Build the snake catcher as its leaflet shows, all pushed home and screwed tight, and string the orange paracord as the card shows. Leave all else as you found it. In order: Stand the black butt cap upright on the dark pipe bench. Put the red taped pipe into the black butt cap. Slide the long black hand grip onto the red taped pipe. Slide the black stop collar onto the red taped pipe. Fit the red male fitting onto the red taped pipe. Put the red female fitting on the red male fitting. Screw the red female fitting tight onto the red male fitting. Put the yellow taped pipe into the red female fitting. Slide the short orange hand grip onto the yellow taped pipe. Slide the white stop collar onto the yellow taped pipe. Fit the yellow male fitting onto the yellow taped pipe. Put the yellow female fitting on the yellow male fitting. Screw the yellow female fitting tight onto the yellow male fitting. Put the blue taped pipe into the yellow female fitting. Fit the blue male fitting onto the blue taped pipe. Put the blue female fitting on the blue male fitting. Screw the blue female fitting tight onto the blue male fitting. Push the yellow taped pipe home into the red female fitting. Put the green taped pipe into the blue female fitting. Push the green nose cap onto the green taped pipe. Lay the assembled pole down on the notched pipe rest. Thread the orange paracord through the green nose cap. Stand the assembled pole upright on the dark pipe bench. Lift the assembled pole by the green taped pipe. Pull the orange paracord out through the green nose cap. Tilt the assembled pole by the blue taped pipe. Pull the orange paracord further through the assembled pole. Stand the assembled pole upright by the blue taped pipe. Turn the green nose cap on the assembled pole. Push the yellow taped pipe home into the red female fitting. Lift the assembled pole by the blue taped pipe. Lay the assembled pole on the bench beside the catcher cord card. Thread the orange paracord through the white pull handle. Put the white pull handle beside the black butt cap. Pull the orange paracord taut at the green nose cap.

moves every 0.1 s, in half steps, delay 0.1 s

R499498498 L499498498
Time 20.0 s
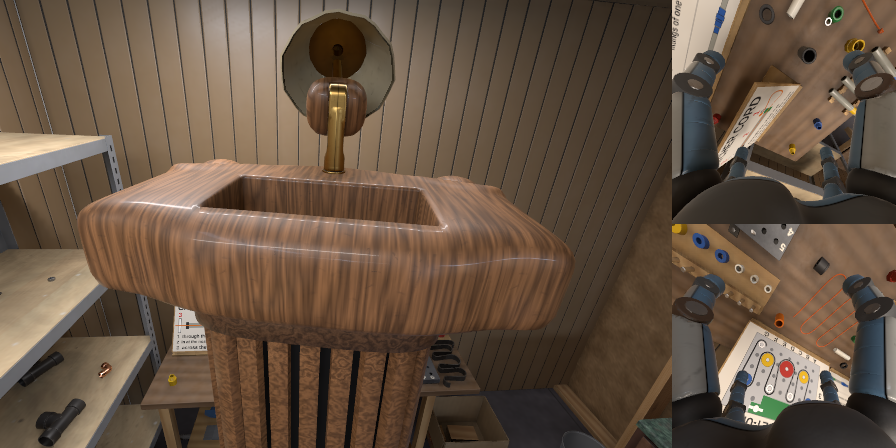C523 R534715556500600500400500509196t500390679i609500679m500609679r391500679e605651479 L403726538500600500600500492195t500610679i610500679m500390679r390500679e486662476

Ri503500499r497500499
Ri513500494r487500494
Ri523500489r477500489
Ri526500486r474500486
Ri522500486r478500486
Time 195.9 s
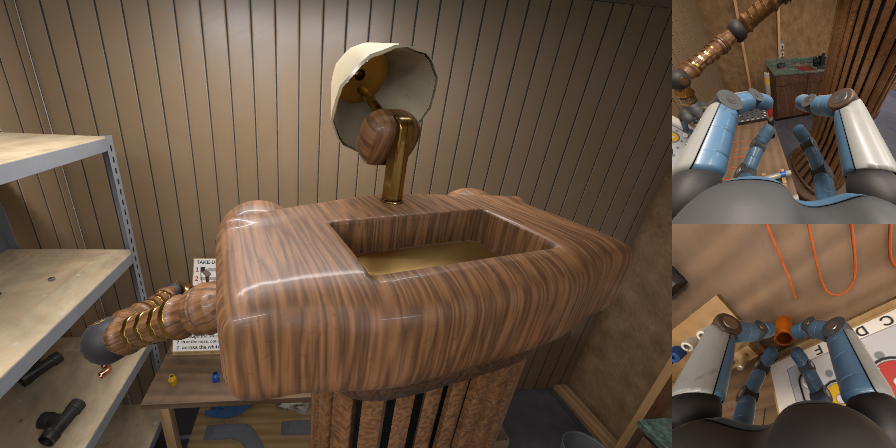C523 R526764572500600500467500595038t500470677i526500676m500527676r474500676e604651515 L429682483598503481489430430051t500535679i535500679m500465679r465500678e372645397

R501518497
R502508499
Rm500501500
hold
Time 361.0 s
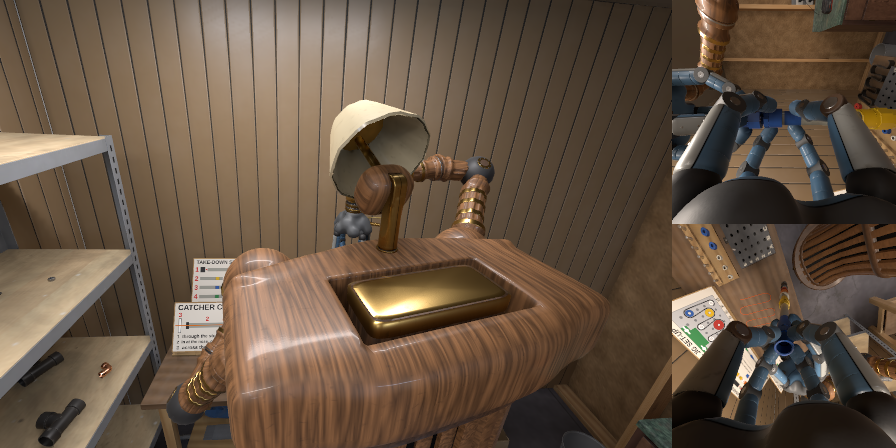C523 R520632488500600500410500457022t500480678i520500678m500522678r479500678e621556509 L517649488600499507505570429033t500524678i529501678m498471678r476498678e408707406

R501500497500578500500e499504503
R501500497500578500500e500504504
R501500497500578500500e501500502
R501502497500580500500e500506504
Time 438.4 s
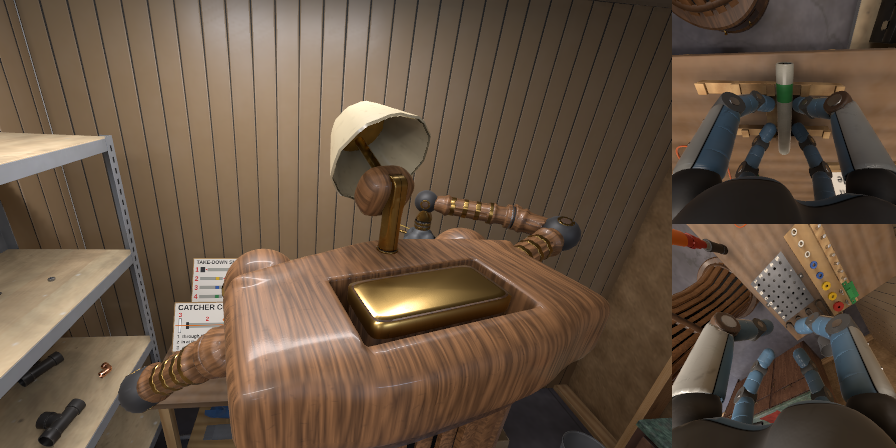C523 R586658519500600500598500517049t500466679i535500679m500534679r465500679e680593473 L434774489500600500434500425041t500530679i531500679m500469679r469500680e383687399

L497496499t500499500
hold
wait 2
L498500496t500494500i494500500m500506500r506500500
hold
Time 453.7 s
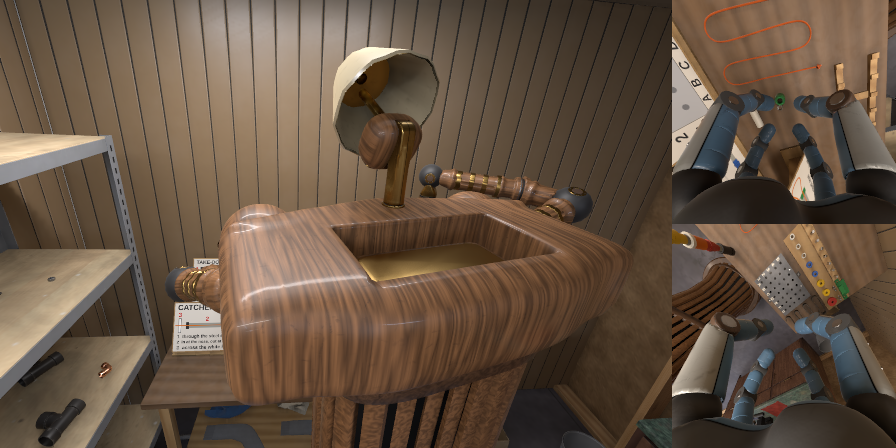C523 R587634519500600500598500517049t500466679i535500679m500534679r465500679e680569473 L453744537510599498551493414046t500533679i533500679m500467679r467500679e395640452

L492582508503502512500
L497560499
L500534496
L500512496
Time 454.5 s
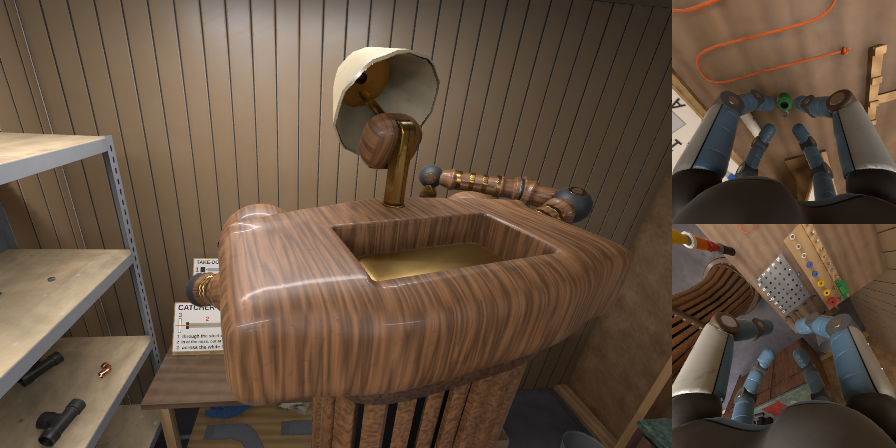C523 R587634519500600500598500517049t500466679i535500679m500534679r465500679e680569473 L450764540500600500549500413046t500533679i533500679m500467679r467500679e406648457

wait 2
L501498497
hold
L499500498
hold
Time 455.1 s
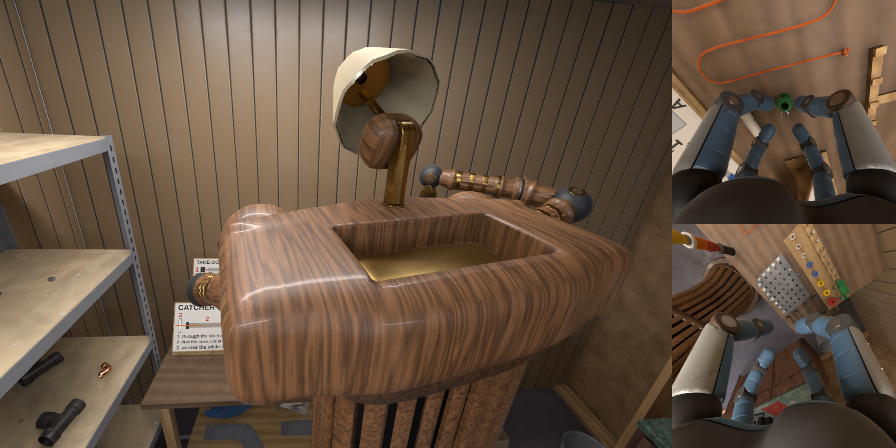C523 R587634519500600500598500517049t500466679i535500679m500534679r465500679e680569473 L451764540500600500549500413046t500533679i533500679m500467679r467500679e406648457

L499500498t500498499i497500499m500502499r502500499
L498510496500498500500t500498500i499500500m500502500r502500500
L498524496500496500500
L500538496502494499500
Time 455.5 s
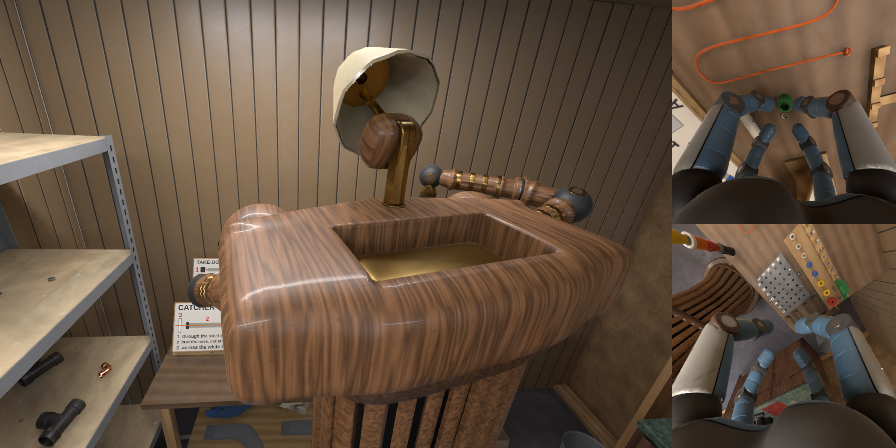C523 R587634519500600500598500517049t500466679i535500679m500534679r465500679e680569473 L450766540500600500550500414043t500531679i531500679m500468679r468500679e406649457

L500544496502494499500e525520506
L500538496501494502500
L497524497501496502500
L498512496
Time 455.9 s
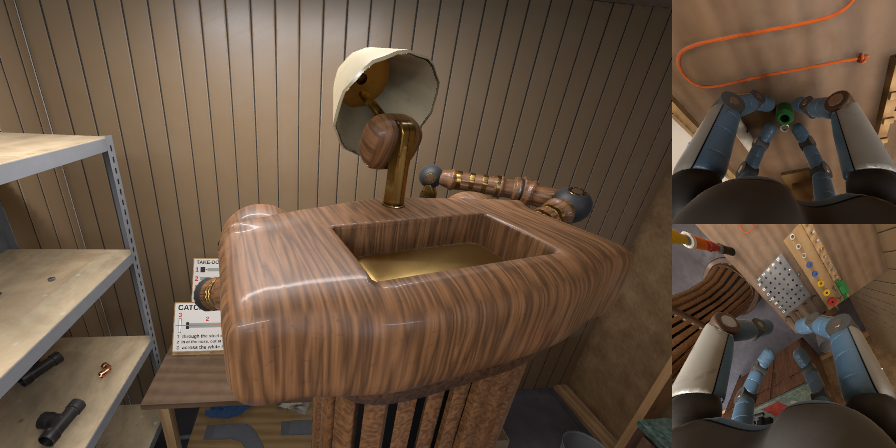C523 R587634519500600500598500517049t500466679i535500679m500534679r465500679e680569473 L450775540500600500554500416042t500531679i532500679m500469679r469500679e411653457

hold
hold
Lt500499500i498500500m500501500r501500500
Lt500495500i494500500m500506500r505500500
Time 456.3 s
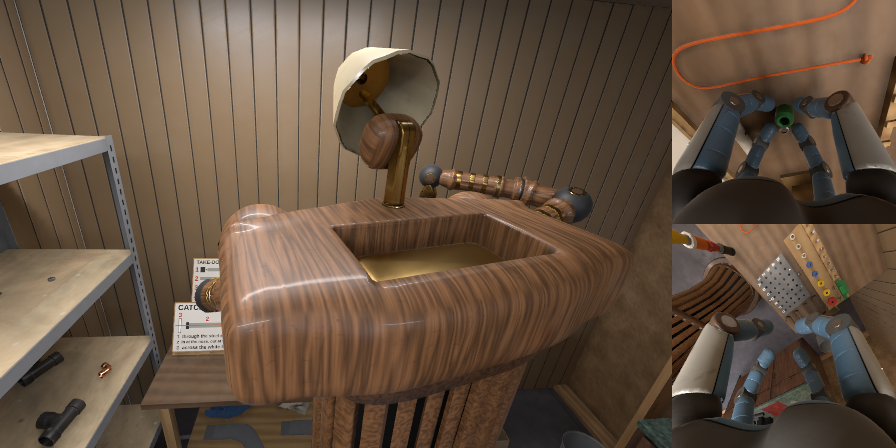C523 R587634519500600500598500517049t500466679i535500679m500534679r465500679e680569473 L450776540500600500554500416042t500531679i532500679m500469679r469500679e411654457

L499498498t500495500
Lt500495500i494500500m500506500r506500500
Lt500495500i494500500m500506500r506500500
Lt500495500i494500500m500506500r506500500
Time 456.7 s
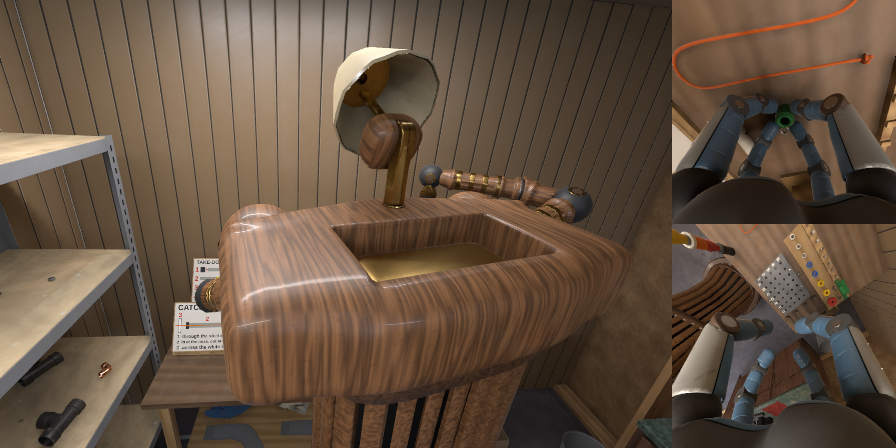C523 R587634519500600500598500517049t500466679i535500679m500534679r465500679e680569473 L450776540500600500554500416031t500525679i526500680m500475679r474500679e411654457

Lt500495499i493500499m500506499r506500499
Lt500499499i496500499m500502499r501500499
Lt500494497i491500495m500510495r509500495
Lt500489494i483500490m500517490r517500491
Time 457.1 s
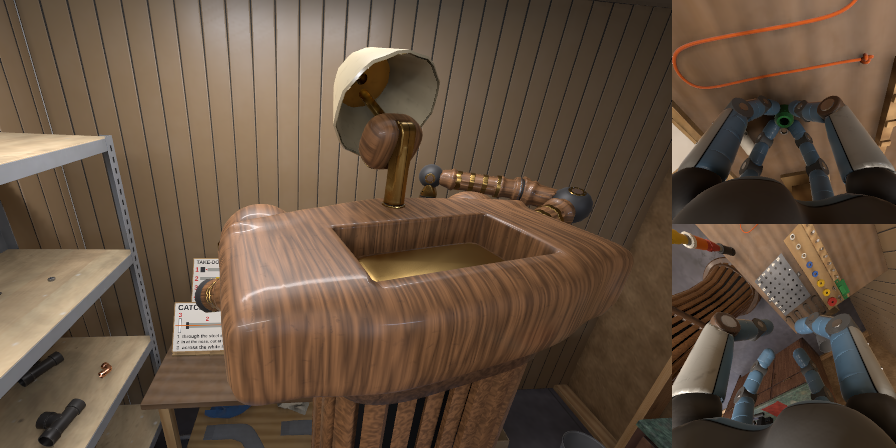C523 R587634519500600500598500517049t500466679i535500679m500534679r465500679e680569473 L450775540500600500554500416026t500523679i522500680m500478680r477500680e411654457

Lt500485492i478500487m500522487r522500488
Li480499488
Lm500520489
hold
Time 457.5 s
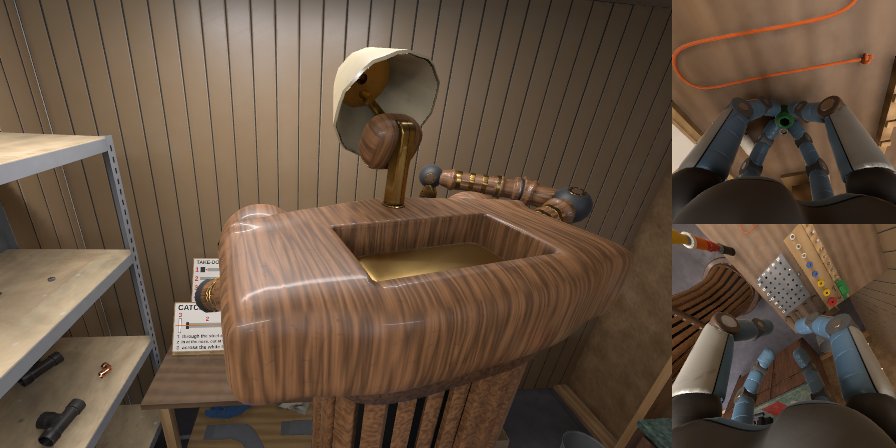C523 R587634519500600500598500517049t500466679i535500679m500534679r465500679e680569473 L450776540500600500554500416022t500521678i520501679m500479678r478500679e411654457

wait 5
R498492496e498496505 L498492496e506494504
R498480496e498486505 L498480496e506484504
R498470495e498474505 L499470498e508474503
R498460495e496466506 L501462497e508466503
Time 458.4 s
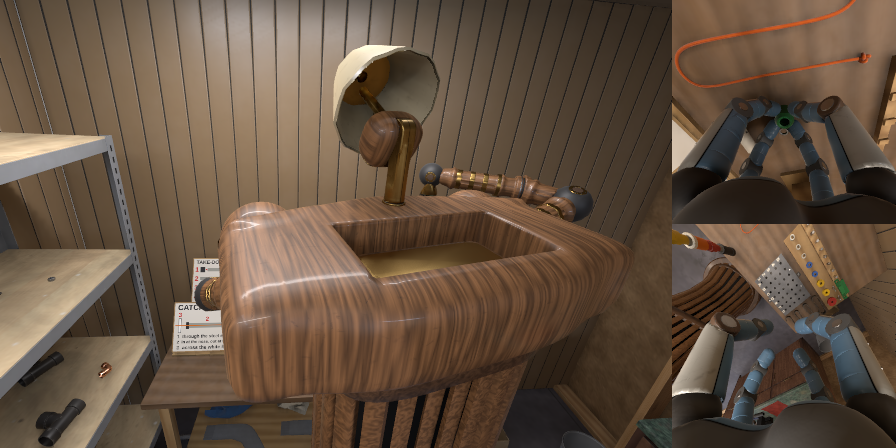C523 R587632519500600500598500517049t500466679i535500679m500534679r465500679e680567473 L450774540500600500554500416022t500521678i520500679m500479678r478500679e411652457

R498452496e496460506 L500452496e504458505
R498448496e496456506 L498446496e502456504
R498452496e496458506 L499452498e504458505
R498458496e496462506 L499460498e507462506
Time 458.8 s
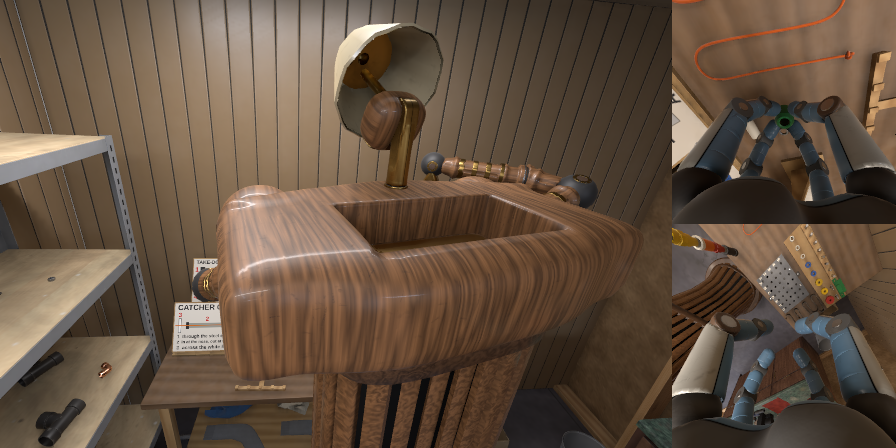C523 R587621519500600500598500517049t500466679i535500679m500534679r465500679e680556473 L451762540500600500554500416022t500521678i520500679m500479678r478500679e410640457

R498462496e496466506 L498464496e509466505
R498460496e496464506 L498460496i480500489r521501488e508464503
R498458496e496462506 L499456498e506460504
R498460496e496462506 L499458498e507462506
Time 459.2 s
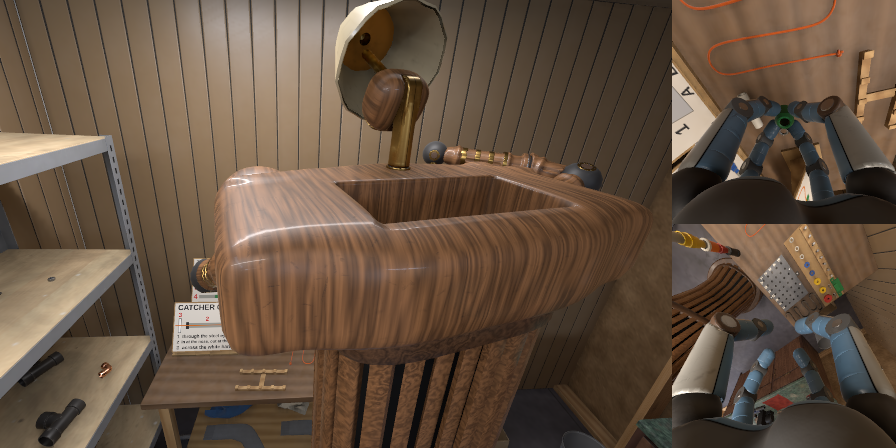C523 R587614519500600500598500517049t500466679i535500679m500534679r465500679e680550472 L450755540500600500554500416022t500521678i520500679m500479678r478500679e410634457

R498462495e497466508 L498464496e508466503
R498462495e497466508 L498464496e509466505
R498460496e496464506 L498460496e506462504
R498462496e496464506 L498462496e509464505
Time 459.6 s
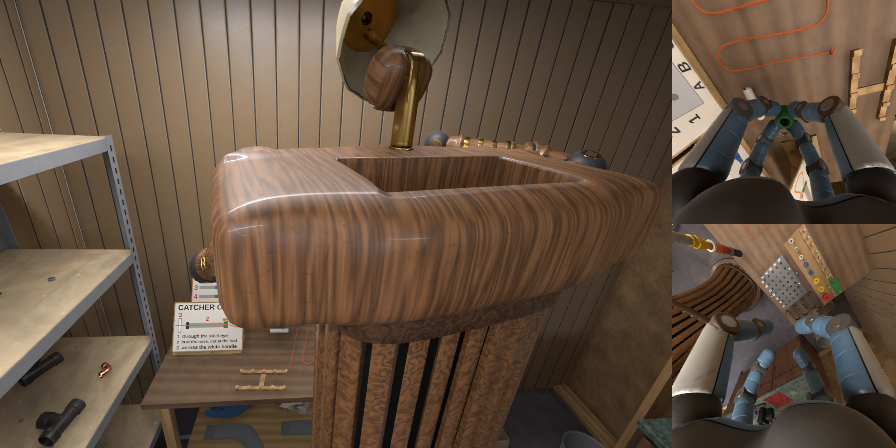C523 R587605519500600500598500517049t500466679i535500679m500534679r465500679e680541473 L450747540500600500554500416022t500521678i520501679m500479678r478500679e410626457

R498462496e497464508 L498462496e509464505
R498458496e496462506 L499458498e507462506
R498460496e496464506 L499458498e506462504
R498462495e497466508 L498462496e508464503
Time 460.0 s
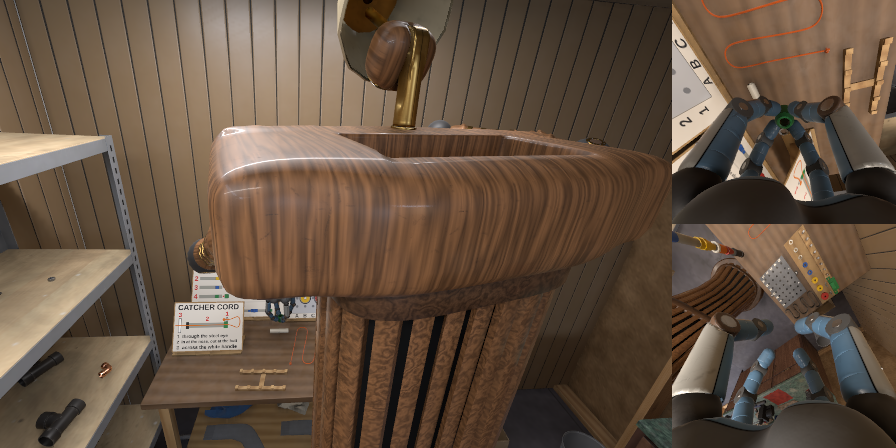C523 R587595519500600500598500517049t500466679i535500679m500534679r465500679e680530472 L450737540500600500554500416022t500521678i520501679m500479678r478500679e410615457

R498460495e497464508 L498460496e508462503
R498458496e496460506 L498460496e509462505
R498464496e497464508 L498466496e511464506
R498476496e497472508 L500476496e514470507
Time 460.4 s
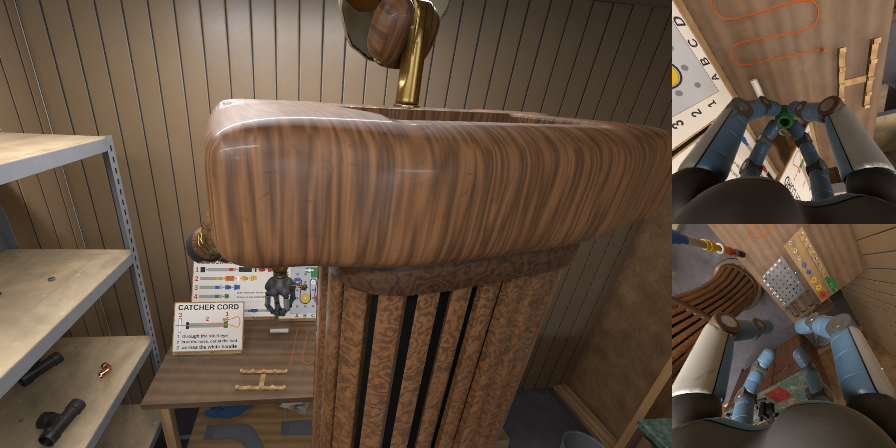C523 R587588519500600500598500517049t500466679i535500679m500534679r465500679e680524472 L450729540500600500554500416022t500521678i520501679m500479678r478500679e410608457

R498488496 L501486497e511484506
hold
hold
Lm499519489r521502488
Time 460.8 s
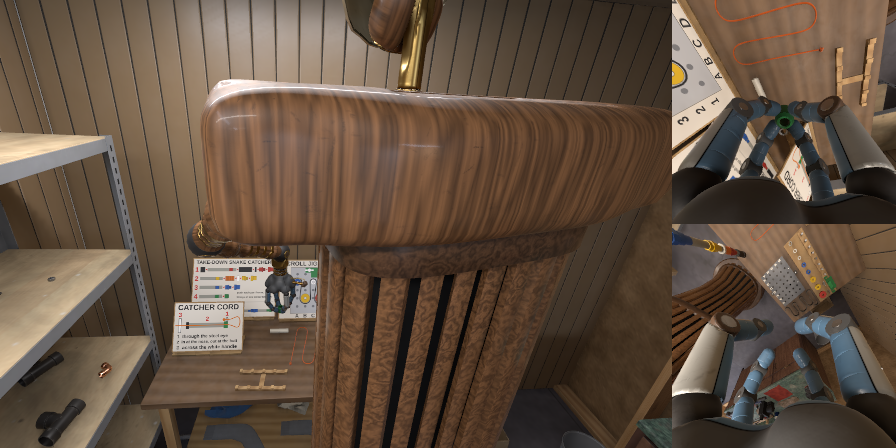C523 R587585519500600500598500517049t500466679i535500679m500534679r465500679e680520473 L451727540500600500554500416022t500521678i520501679m500479678r478500679e412604457

R498496495
hold
L501486493
L508468488
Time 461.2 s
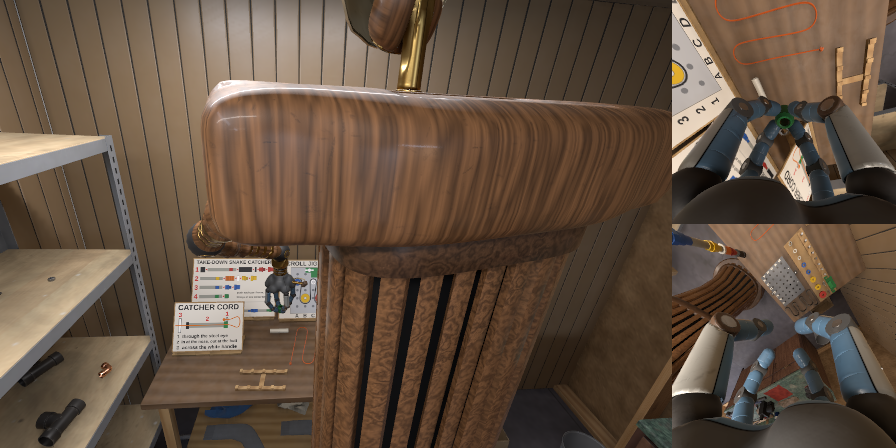C523 R587585519500600500598500517049t500466679i535500679m500534679r465500679e680520473 L450726540500600500554500416022t500521678i520501679m499479678r478500679e411604457

L514444483500498500500
L519420478500496500500e468466497
L524404476499496498500e462454499
L527398473
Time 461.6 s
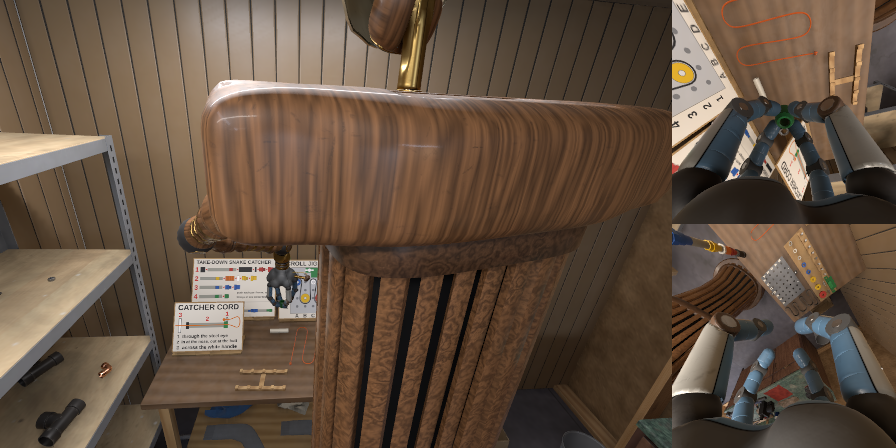C523 R587585519500600500598500517049t500466679i535500679m500534679r465500679e680520473 L454715537500600501556501417022t500521678i520501679m499479678r478500679e405600455

L529396472497496499500
L529396472498496501500e476456504
L527396473498496501500e477450508
L528394474e482454508
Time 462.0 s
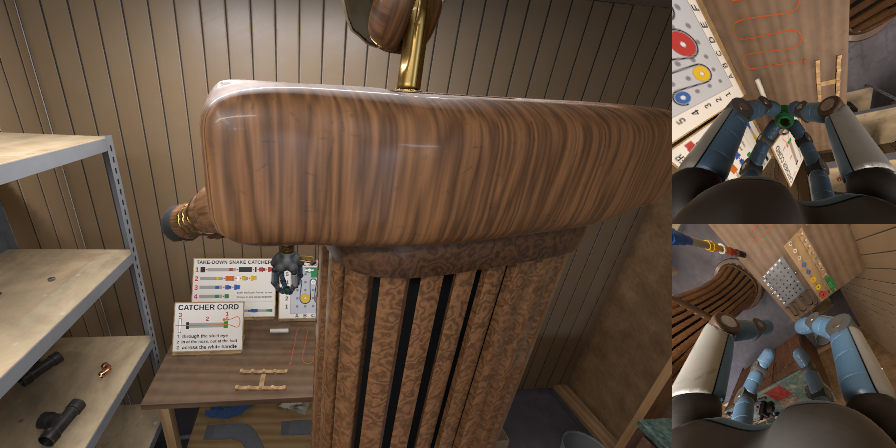C523 R587585519500600500598500517049t500466679i535500679m500534679r465500679e680520473 L460692531500600501558501418022t500521678i520501679m499479678r478500679e396590454

L529394472497498499500e486458508
L529394472497496499500e489458509
L527396473497496499500e492456512
L527396473499496498500e492454512
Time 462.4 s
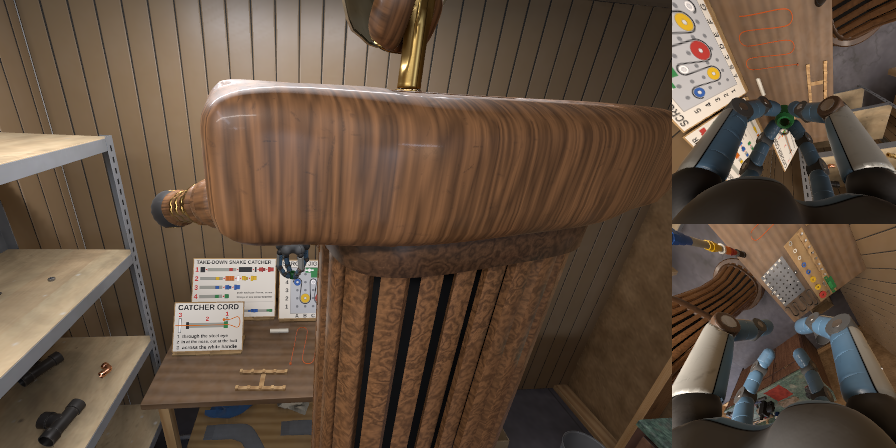C523 R587585519500600500598500517049t500466679i535500679m500534679r465500679e680520473 L466669526500600501560501420022t500521678i520501679m499479678r478500679e392580455

L530394474e496454515
L529394472498496501500e502454519
L529396472e504454520
L530396474497496499500e507454521
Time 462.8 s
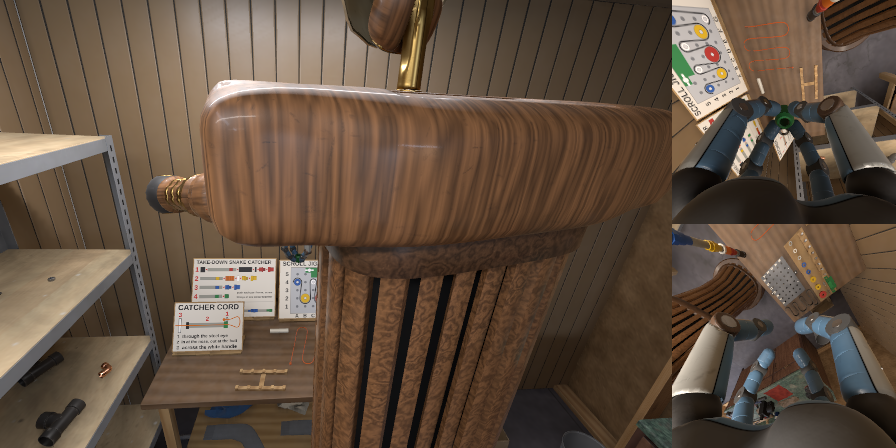C523 R587585519500600500598500517049t500466679i535500679m500534679r465500679e680520473 L473644520500600501562501422022t500521678i520501679m499479678r478500679e389567457

L529396472e507448521
L529394472497498499500t499485492i481500489m499518490r521500488
L529394472497496499500
L529394472498496501500e514446522
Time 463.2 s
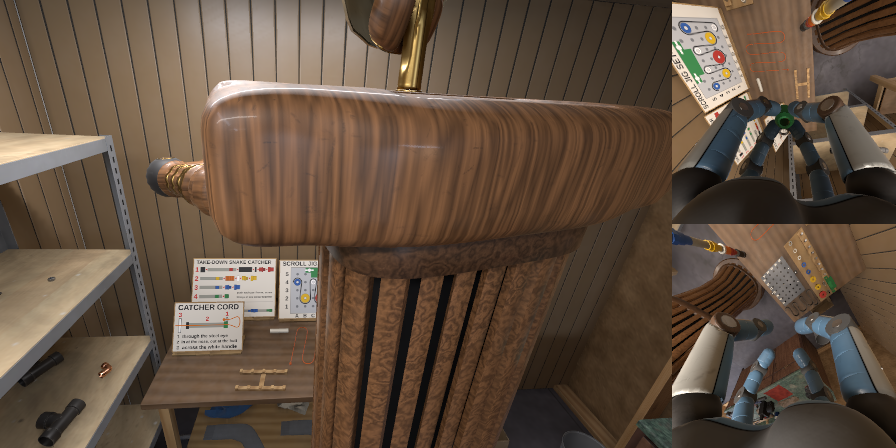C523 R587585519500600500598500517049t500466679i535500679m500534679r465500679e680520473 L479624515500600501564500423022t500521678i520501679m499479678r478500679e390558460

L529394472498496501500e520440524
L531394471e519442522
Re496502506 L537402466499498498500e523446523
L545408458499496498500e531448526
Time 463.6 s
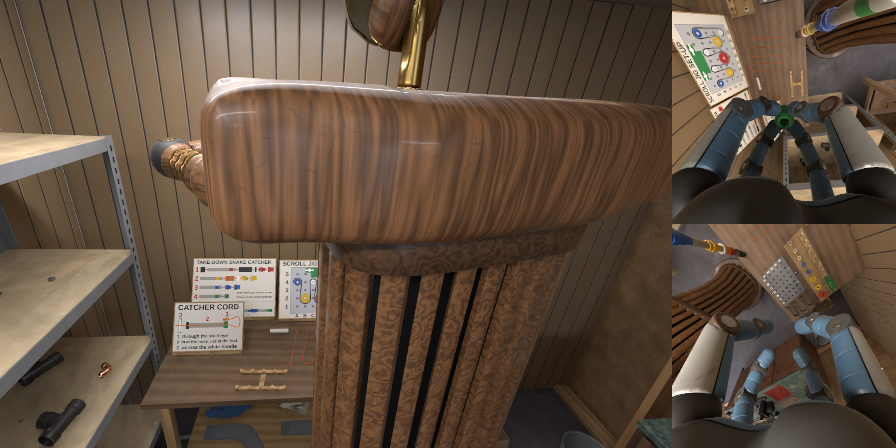C523 R587585519500600500598500517049t500466679i535500679m500534679r465500679e680520473 L486601509500600501566501425022t500521678i520501679m499479678r478500679e393546464

L558426448e535424524
L570454436498496501500e539418524
L575478432498496501500e549448531
L574496434499496498500
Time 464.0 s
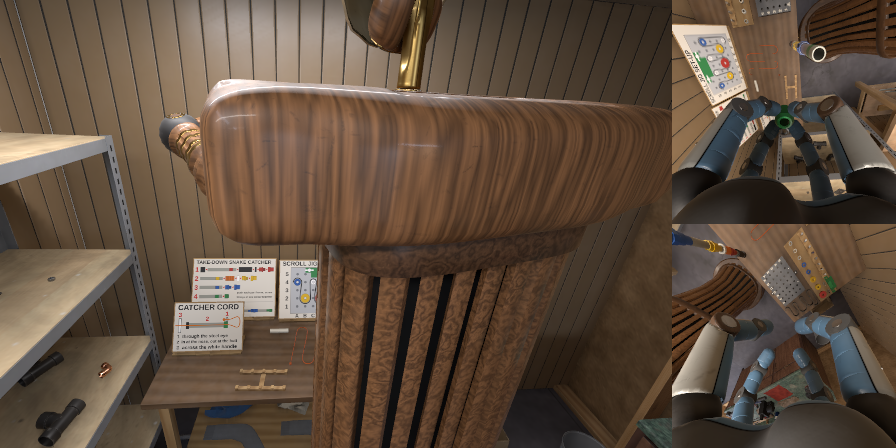C523 R587585519500600500598500517049t500466679i535500679m500534679r465500679e680520473 L498586498500600501568501427022t500521678i520501679m499479678r478500679e400530469

L558512448
L534522467
L512520484
L500508491
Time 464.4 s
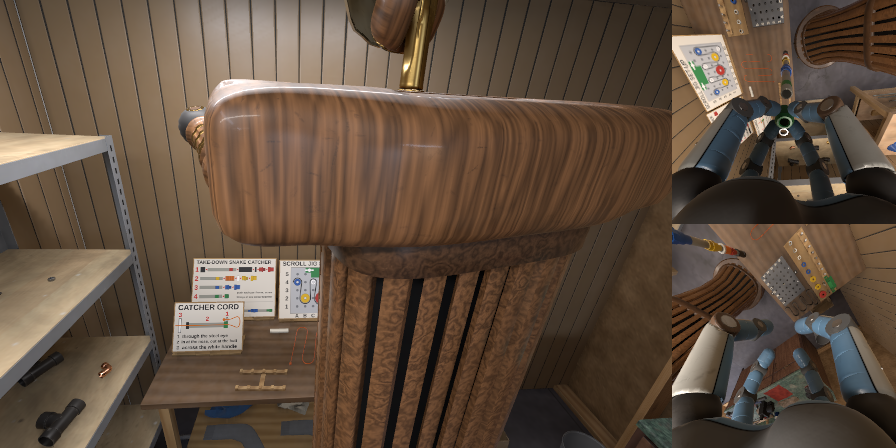C523 R587585519500600500598500517049t500466679i535500679m500534679r465500679e680519473 L511588488500600501569501428022t500521678i520501679m499479678r478500679e408528475

hold
hold
hold
hold
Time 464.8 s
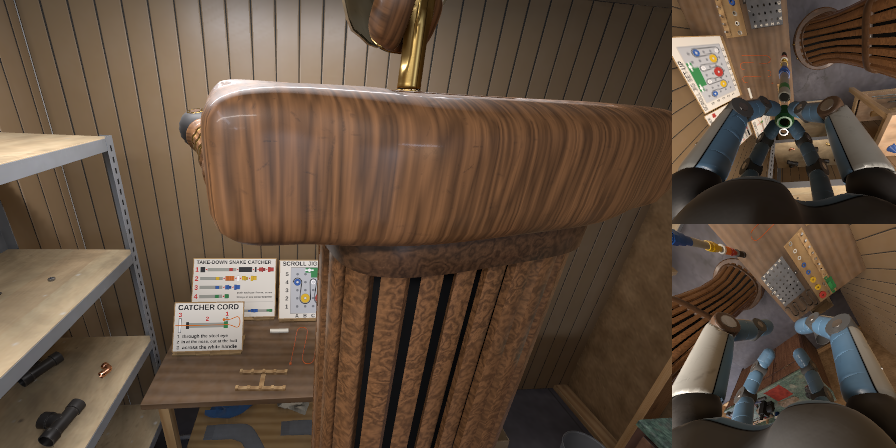C523 R586585519500600500598500517049t500466679i535500679m500534679r465500679e680519473 L511589487500600500569500428022t500521678i520501679m499479678r478500679e409529475

hold
L500500496
hold
hold
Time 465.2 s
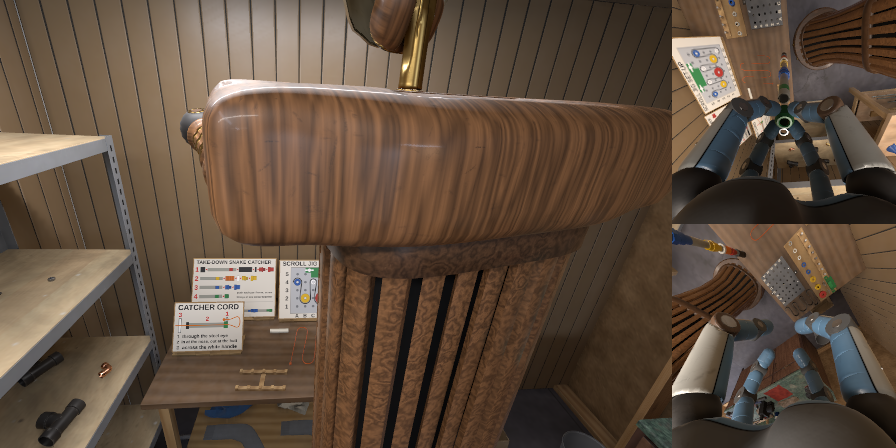C523 R587585519500600500598500517049t500466679i535500679m500534679r465500679e680519473 L512589487500600500569500428022t500521678i520501679m499479678r478500679e409529475

hold
hold
L500498496
L505500496
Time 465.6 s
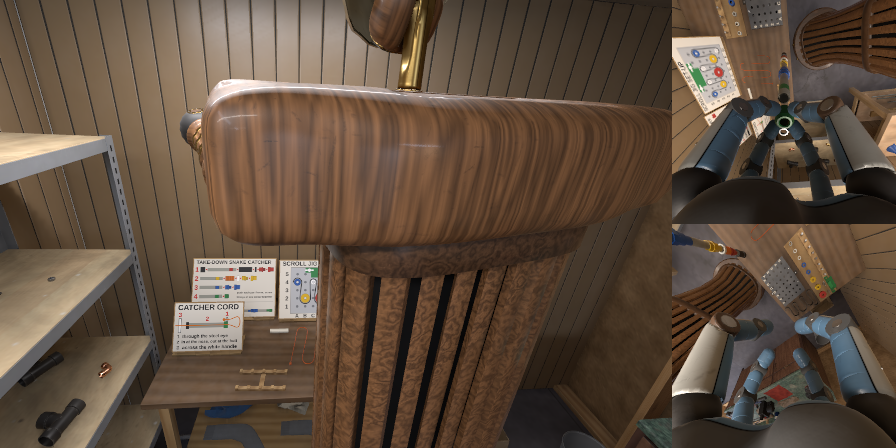C523 R587585519500600500598500517049t500466679i535500679m500534679r465500679e680519473 L512589487500600500569500428022t500521678i520501679m499479678r478500679e409529475

L509502496
L509502496
L507502497
L506502495
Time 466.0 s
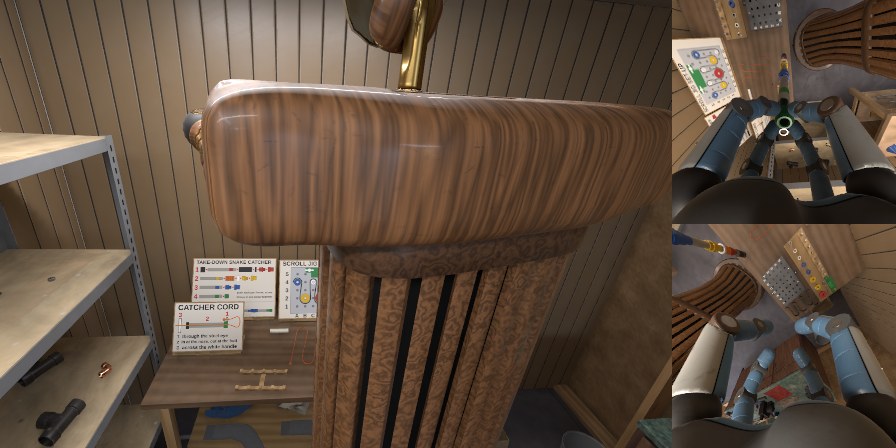C523 R587585519500600500598500517049t500466679i535500679m500534679r465500679e680519473 L514589487500600500569500428022t500521678i520501679m499479678r478500679e411529476

L508502494
L508504494
L505506496t499485492m500518491r522502488
L500508496
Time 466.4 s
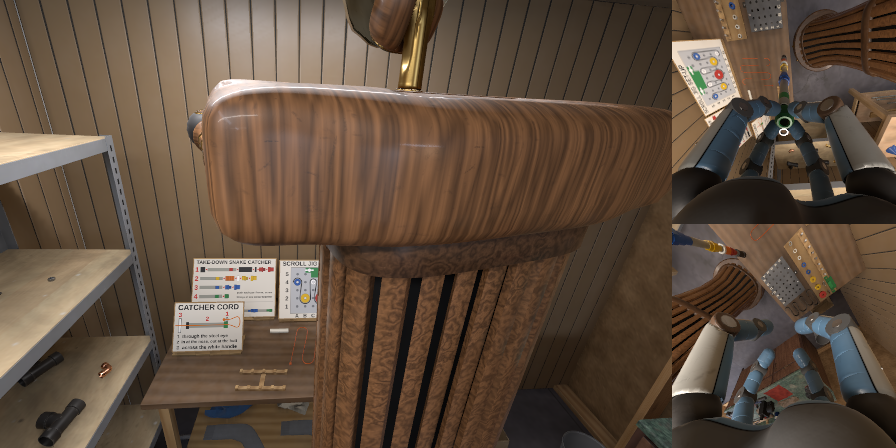C523 R587585519500600500598500517049t500466679i535500679m500534679r465500679e680519473 L516590487500600500569500428022t500521678i520501679m499479678r478500679e413530478

L498508496
L498510496
L498510495
L498510495t499486492
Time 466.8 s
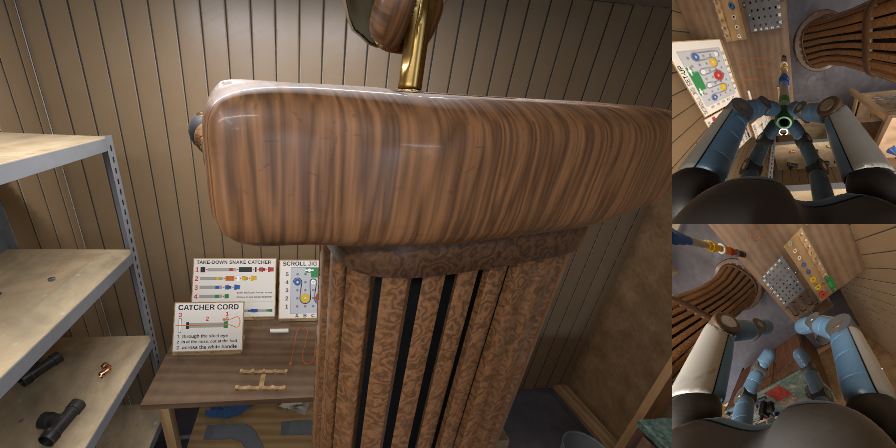C523 R587585519500600500598500517049t500466679i535500679m500534679r465500679e680519473 L516593487500600500569500428022t500521678i521500679m500479679r479500679e413531478

L498510496t499486492m499519490
Lt499486492
Lt499486492r522501488
Lt499486492
